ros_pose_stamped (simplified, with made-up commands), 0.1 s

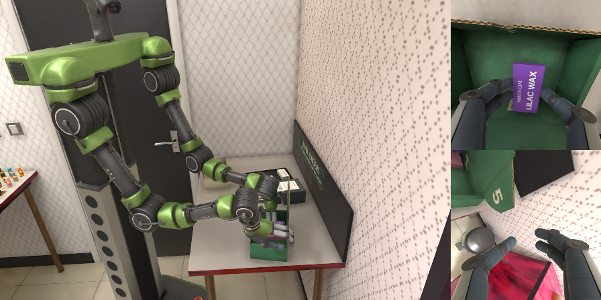R 679 -94 1063, 69 33 -64, 69 -2 73, 30, tips 0 -24 145, 12 23 146, -12 23 146. L 583 146 929, 10 -2 -100, -18 98 -3, 40, tips 0 30 145, 12 -27 146, -12 -27 146. Base. Camera 809 -844 1797, -35 82 -45, 93 36 -6
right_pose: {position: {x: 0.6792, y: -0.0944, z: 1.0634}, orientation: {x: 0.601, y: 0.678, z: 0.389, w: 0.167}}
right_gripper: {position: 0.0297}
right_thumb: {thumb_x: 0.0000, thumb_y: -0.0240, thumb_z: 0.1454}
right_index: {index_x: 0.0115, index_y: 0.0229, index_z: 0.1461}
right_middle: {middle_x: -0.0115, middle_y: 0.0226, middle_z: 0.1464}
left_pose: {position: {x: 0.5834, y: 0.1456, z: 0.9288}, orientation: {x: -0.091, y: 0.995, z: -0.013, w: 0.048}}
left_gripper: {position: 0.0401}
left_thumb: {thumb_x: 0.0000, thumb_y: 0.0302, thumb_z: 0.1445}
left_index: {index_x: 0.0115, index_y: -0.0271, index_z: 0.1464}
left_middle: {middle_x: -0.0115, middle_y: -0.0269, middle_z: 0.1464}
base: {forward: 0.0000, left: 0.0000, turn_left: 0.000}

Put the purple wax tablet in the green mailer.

right_pose: {position: {x: 0.6788, y: -0.0943, z: 1.0636}, orientation: {x: 0.600, y: 0.678, z: 0.389, w: 0.167}}
right_gripper: {position: 0.0299}
right_thumb: {thumb_x: 0.0000, thumb_y: -0.0243, thumb_z: 0.1454}
right_index: {index_x: 0.0115, index_y: 0.0225, index_z: 0.1464}
right_middle: {middle_x: -0.0115, middle_y: 0.0229, middle_z: 0.1464}
left_pose: {position: {x: 0.5868, y: 0.1442, z: 0.9046}, orientation: {x: -0.096, y: 0.994, z: -0.012, w: 0.045}}
left_gripper: {position: 0.0252}
left_thumb: {thumb_x: 0.0000, thumb_y: 0.0164, thumb_z: 0.1411}
left_index: {index_x: 0.0115, index_y: -0.0163, index_z: 0.1443}
left_middle: {middle_x: -0.0115, middle_y: -0.0168, middle_z: 0.1438}
base: {forward: -0.0002, left: -0.0001, turn_left: 0.000}
